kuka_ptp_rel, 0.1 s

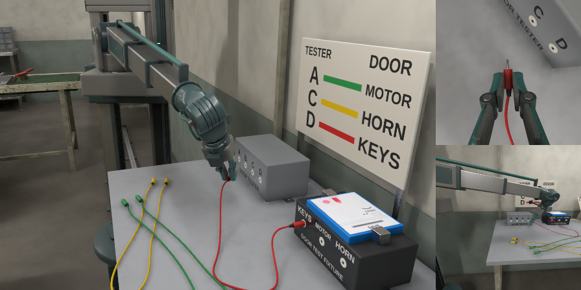R joints -30 82 183 186 25 -99 44, 659 457 81, -46 23 -86, 27 96 11, 11. Torso joints 704. Base. Camera 1536 464 487, -94 -4 -35, -4 100 0

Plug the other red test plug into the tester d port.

PTP_REL {A1 0.29, A2 -0.08, A3 -5.3, A4 -5.3, A5 1.50, A6 2.37, A7 2.50}
GRIP(0.2)
